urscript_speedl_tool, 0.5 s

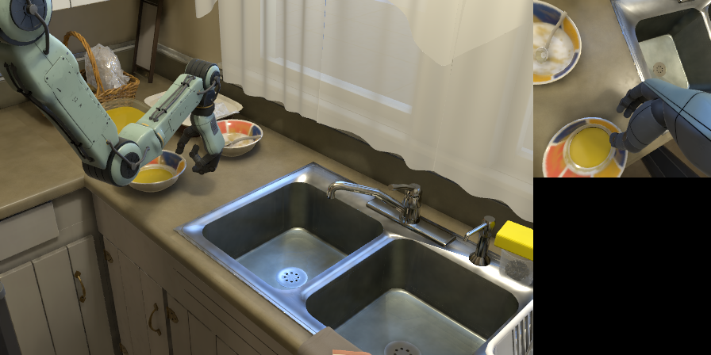R -205 789 1413, -63 76 18, 73 66 -19, 45, tips 20 24 148, 31 88 150, 8 88 149, -13 48 80. Camera 1803, 0 52 86, 100 -1 0

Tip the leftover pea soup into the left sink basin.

speedl(in_tool([-0.006, 0.003, 0.017, 0.02, 0.01, 0.04]), a=5)
rq_move(155)
set_thumb([0.000, 0.000, 0.000])
set_index([0.000, 0.000, 0.000])
set_middle([0.000, 0.000, 0.000])
set_ring([0.000, 0.000, 0.000])
